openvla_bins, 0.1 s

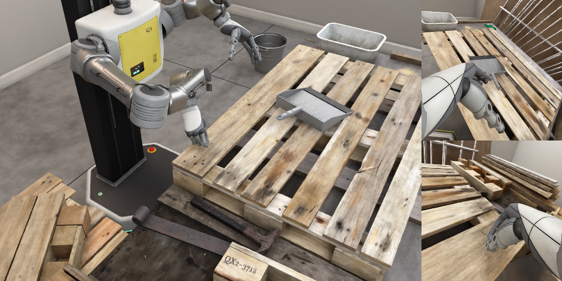R -15 13 1456, 34 72 60, 0 64 -77, 0, tips 19 45 123, 20 56 123, 7 49 68, -11 47 60. L 125 -298 1452, 16 98 -15, -81 4 -58, 104, tips 9 10 133, 25 -112 135, 7 -113 135, -11 -113 131. Camera 1095, 0 -77 -64

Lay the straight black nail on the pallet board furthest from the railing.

130 131 134 128 128 127 1 128 128 128 128 128 128 128 128 128 128 128 128 128 128 128 128 128 128 255 128 128 128 128 128 128 128 128 128 128 128 128
